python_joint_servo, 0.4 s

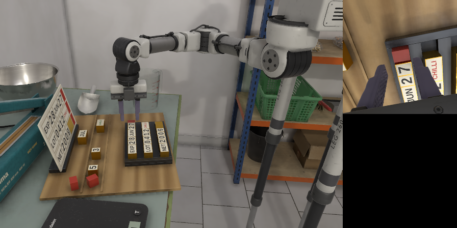R joints 73 85 -88 114 88 -93 -51, 675 -120 69, 0 2 -100, -100 -3 0, 38. Torso joints 664. Base. Camera 669 707 521, -14 -87 -47, -99 14 3
arm.servo_j([1.269, 1.487, -1.534, 1.981, 1.529, -1.625, -0.888])
arm.gripper.move(0.038)
torso.move(0.664)
base.move(0.000, 0.000, 0.000)

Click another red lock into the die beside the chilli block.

arm.servo_j([1.026, 1.497, -1.523, 1.908, 1.534, -1.628, -0.893])
torso.move(0.662)
